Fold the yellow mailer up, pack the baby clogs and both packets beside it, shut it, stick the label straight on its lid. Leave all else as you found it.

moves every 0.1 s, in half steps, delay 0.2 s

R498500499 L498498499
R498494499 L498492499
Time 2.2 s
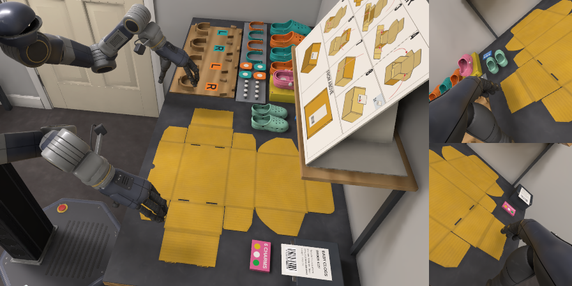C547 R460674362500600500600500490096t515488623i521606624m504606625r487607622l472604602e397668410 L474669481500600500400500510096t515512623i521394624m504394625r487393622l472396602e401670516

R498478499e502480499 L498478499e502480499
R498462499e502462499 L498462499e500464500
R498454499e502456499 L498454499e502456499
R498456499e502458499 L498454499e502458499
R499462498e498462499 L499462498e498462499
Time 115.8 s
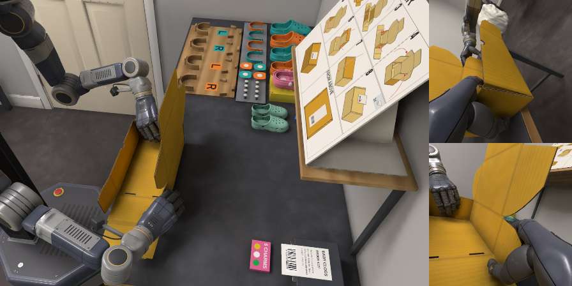C547 R470702381509573568562443554038t522529623i520583625m504581625r488575622l472577609e384676362 L456702447540591489507509599010t515468624i520445624m504441625r488442621l472443610e374688492

hold
L500530502496502496500t502489497i500502500m500501499l501502499
L500526502492502497500t502483495i500505499m500503499r500501500
Rt493479502i501502500m500505500r500507500l500503501 L500518502486500500500t502482494i500505498
Rr500511500l500511500 L500510504482500500500m500502499
L501500506480502498500r500501500
L501494506480502498500t503481494i500501500
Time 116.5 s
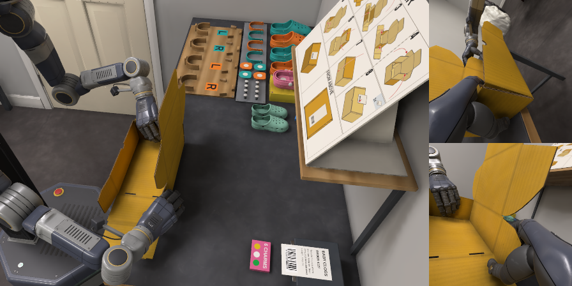C547 R470702381509573568562443554039t522529623i521584625m504582625r488577622l472578610e384677362 L456702447539591486506513599008t514469624i520448623m504444624r488442621l472443609e374688492

Ri500501500 L500496504482502498500
Rl500499500 L500500504r500501500
Rl501500500 L500506504i500502499l500503499
Rl500501500 L500514504496502497500
Rt493492502i500494500m500495500r500493500l500497500 L500520504498502496500r500501500
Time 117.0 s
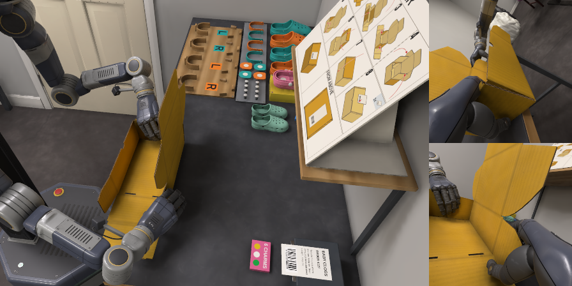C547 R470702381508573568561443554043t522527623i521585625m504586625r488586622l472588609e384677362 L456701447538590477506522597008t515470625i520449623m504445623r488443621l473441610e372688492

Rr500489500l500488500 L498528504500504498500i500501500
L500532502502504498500l500503499
L500538502504504496500
L500542500504502496500i500502499r500502499
L500548500505502495500l500502499
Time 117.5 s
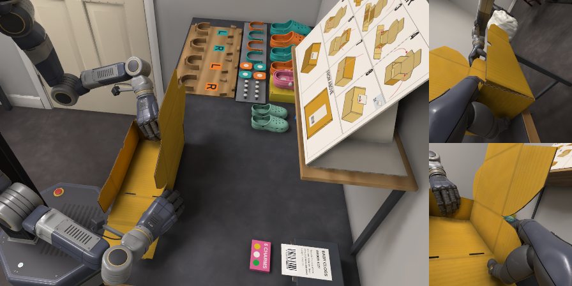C547 R470702381509573568561443554039t522529623i521584625m504581625r488577622l473578609e384676362 L456702447538590480506519598007t515469624i521449623m504445623r488444621l473441610e373688492

L500550500505502495500
L500552500r500501500
Ll500501500
hold
Lr500502499
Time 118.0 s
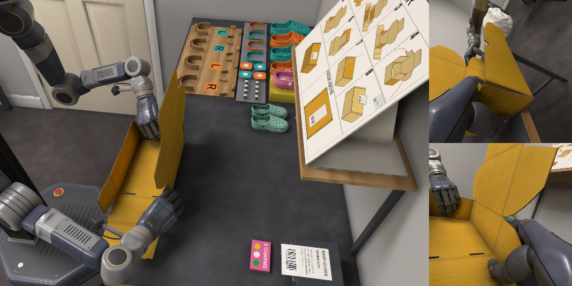C547 R470702381509573568561442554039t521529623i520584625m504581625r488575622l473577609e384676362 L456702448538591484506515599006t514467624i521448623m504444623r488443622l472441609e374688492

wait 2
L500546500t501491498i500501500r500501500l500501500
L500538500501502494500t501500500i500501500r500500501l500499500
L500526498t501500500i500500499r501500500l500499500
Rt494479502i501502500m500505500r500511500l500512500 L500512498t501500500i500500499m500499500r500500499
L500500498t500501500i500498500m500498500r500498499l500498500
L500492496501500494500t500502499i500497500m500496500r500496500l500497500
L499488494t500510499i500486501m500487501r500488500l500488500
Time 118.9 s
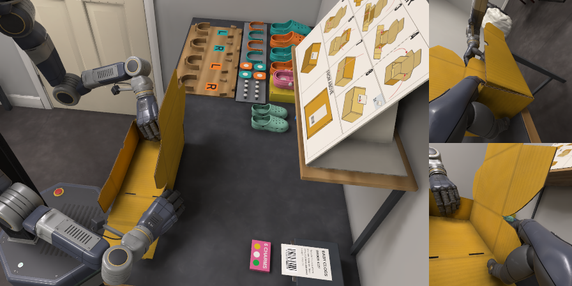C547 R470702381509573568562443554041t522528623i521585625m504584625r488581622l472584610e384677362 L456702447538591484507514599009t514470625i521446623m504444623r488443621l472440609e374688492

Rt493481501 L497488492502500496500t501511499i500485501r500487500l500489500
L497492492t501507500i500486501m500491501l500491500
L497496492502500498500t501501500i500491501m500496501
L499498492t500498501i500494501
Rt493493502i500493500m500495500r500489500l500488500 Li500500501m500499501
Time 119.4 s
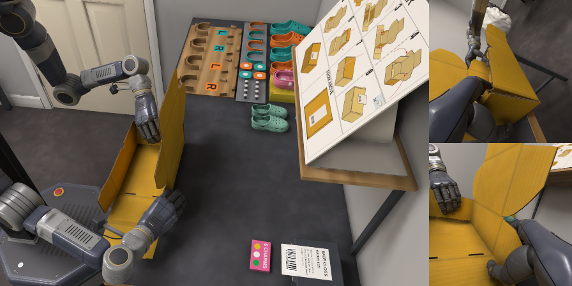C547 R470702381509573568561443554044t522527622i521586625m504586625r488586622l472589609e384677362 L456699446540590485508513599036t515480624i521428625m504430625r488429621l472427610e374688492

L500500498t500497500i500501500r500503500l500502500
Lt500493499i500503500m500501500r500504500l500504500
Lt501491498i500503499m500502499
Lt500493499
Lt500494499i500501499
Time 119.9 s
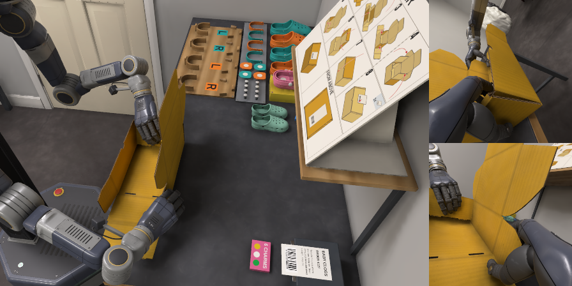C547 R470702381508573568562443554039t522528623i521583626m504581625r488576622l472577609e384677362 L456699445541590486508512599036t515479625i521427626m504429626r488431621l472429610e374688492

L498500498
Lt501489498i500503500m500502500
Lt502478494i500509498m500505498
L498500500t503467489i499515497m500508498
L500500502500500500500t503468489m500507498
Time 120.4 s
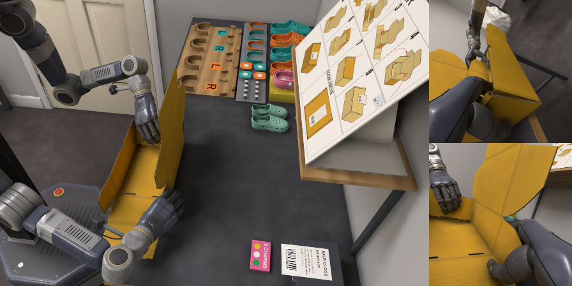C547 R470702381508573568562443554039t522528623i521583626m504581625r488575622l472576609e384677362 L456699445541590486508512599032t515477624i521429625m504430625r488432621l472430610e374688492

L500500500t502473490i500511497m500507499r500503500l500503500
L500500498t500479492i500509497m500506499r500505500l500505500
L500500498t500480491i500508497m500505499r500506500l500506500
L500498500t500479491i500509498m500505499r500505500l500505500
L500498502t500478490m500506498r500504500l500504500
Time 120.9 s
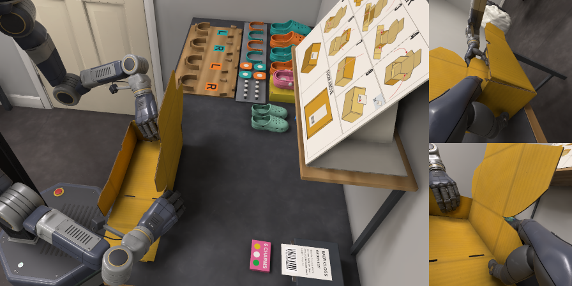C547 R470702380509573568562443554038t520529623i520581625m504581625r488575622l472576609e384676362 L456699447541590487507511599005t517461621i521442622m504440623r488436621l472434610e374688492

L500498504i500510497m501507498r500504499l500503499
L501500506t500477490i499512496m501508498r500505498l501504499
L501500506498498500500m501509497
L501500506t499476489i499513495l501503499
L501504506496498498500m500510496
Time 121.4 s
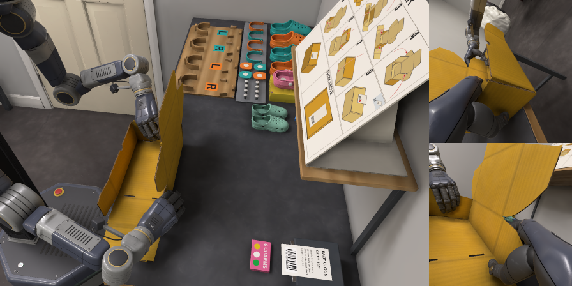C547 R470702380509573568562443554037t520529623i520581625m504581625r488575622l472576609e384677362 L456699447540590487508511599004t517460622i521442624m505441624r487439621l472437609e374688492

L501510506494498499500
L500512504494498501500
L501518506492498501500
L501524506492498501500
L501528506492498501500t503474487i499512495m500508497l500502500
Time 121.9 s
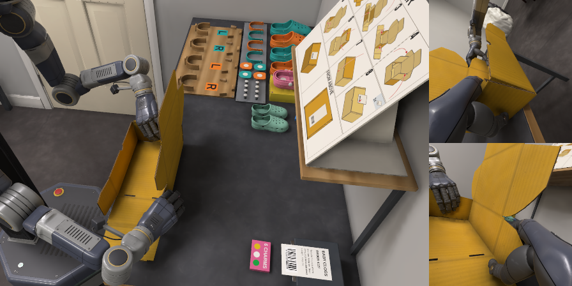C547 R470702381509573568562443554037t520529623i520582625m504581625r488575622l472576609e384677362 L456700447540590484507515599004t516461622i521443624m504441624r487439621l472436609e373688492

L501534506
L503536506494500503500
L503536506
hold
hold
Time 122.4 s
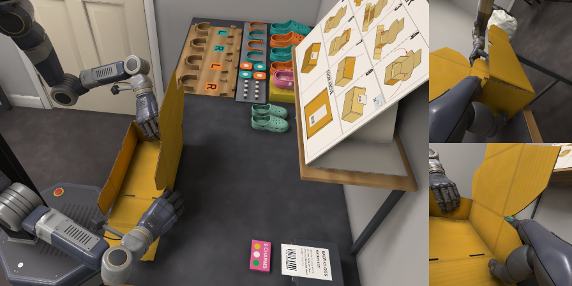C547 R470702381509573568562442554037t520530623i520582625m504581625r488575622l472576609e384676362 L456700448540589480507519598004t515460622i520443624m503440624r487438622l472435610e373688492

hold
R498510504500500504500t495489502i501497500l500501500
R500506504501504508500t495485502i501500500m500502500r500504500l501503501
R504498502502508514500t495479502i501504500m500505500r500510500l500510501
R508492499502512520500t496477502i500506500m500506500r500512500l500510500
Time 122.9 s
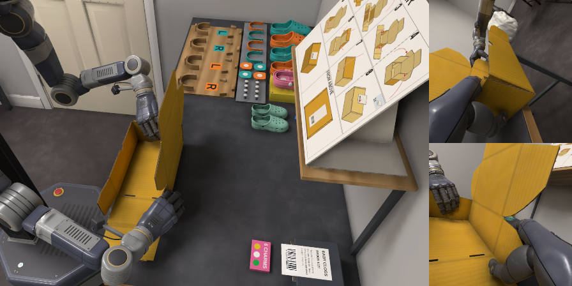C547 R470702381508573568563443553037t519529623i520582625m504581625r488575622l472577609e384676362 L456700448540589479507520598003t515460622i520442624m503440625r487437622l472434610e373688492

R512488497505516524500t496477501i500505500
R511486495505516524500t496479500l500504499e493502495
R510486485505514522500t497483499
R509486471504512518500t497489499
R508488453501508510500t499497499
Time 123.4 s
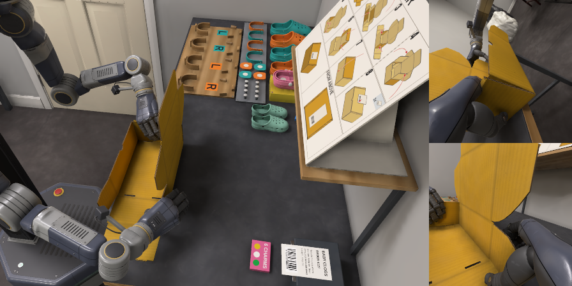C547 R472698379503572570579455542068t515505625i521588625m504587625r487588622l472589609e383677363 L456700448540589479507520598003t515460621i520442624m503440625r487437622l472434610e373688492

R504490435t501505500 L502534502500498500500
R499490426t501507501
R492486429i500496500m500496500r500496500l500496500
R471472445500500496500t500511500i500495500m500495500r500495500
R448456466497500490500t500510500m500495500l500496500
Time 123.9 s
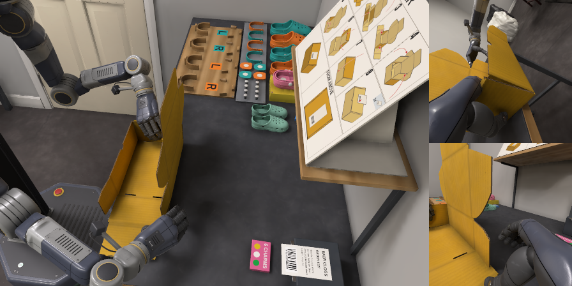C547 R472695364503571571583459538069t515503624i521587625m504587625r487588622l472590609e386673356 L456700448540589478507520598003t515459621i520442624m503440625r487437622l472434610e372688492

R431446498492502487500t500503500i500495500m500495500r500495500l500496500
R424440525490502485500t500499500i501500500m500499500
R422440554488500483500t501504500i500497500m500498500
R425444577486500482500t500503500l500499500
R429454597484502480500t501505500i500496500m500497500
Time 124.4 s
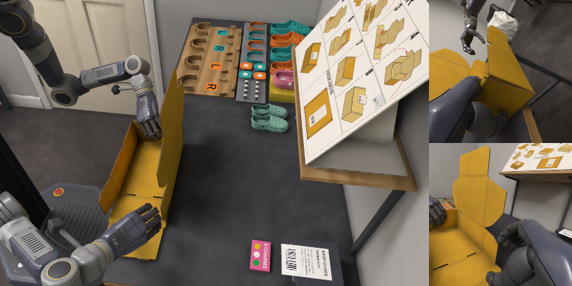C547 R456682361512574566579453539056t515511625i521582625m504581626r488580622l472583609e376679357 L456700448540589479507520598003t515459621i520442624m503440625r487437622l472434610e372688492

R434464607484502480500t500501500i500499500m500499500
R441476614484500480500
R446488619485500480500t500499500
R456504622487500479500
R468520621487500479500
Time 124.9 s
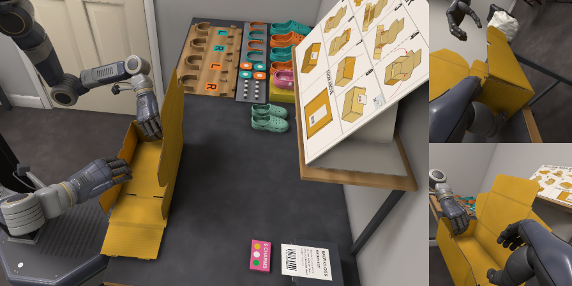C547 R438672387528580553570445546049t515515625i521579626m504579626r488580622l472582609e356689375 L456700448540589478507521598003t515459621i520442624m503440625r487437622l472435610e372688492

R484538617489500479500
R497550613494500481500
R512552597496500484500
R521546576497500488500
R528530547497500492500
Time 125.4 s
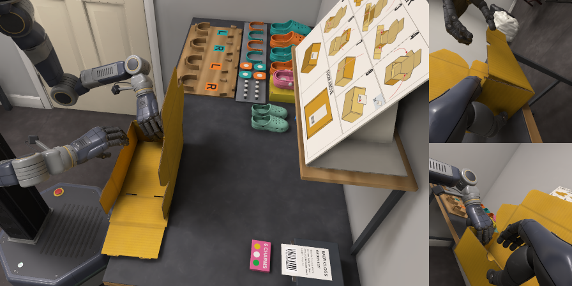C547 R432680419543578545559438552050t515514625i521579626m504579626r488580622l472582609e329688387 L456700448540589478507521598003t515459621i520442624m503440625r487438622l472435610e373688492

R531512521
R527502505
R520500500
R512500499
R508500499
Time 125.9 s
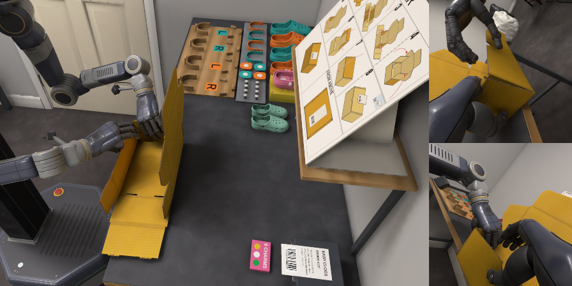C547 R438684427547577544556436553050t515514625i521579626m504579626r488580622l472582609e330688384 L456700448540589478507521598003t515459621i520441624m503440625r487438622l472435610e372688492

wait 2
Rt499501500
hold
R504504500
R506506499
R508504499
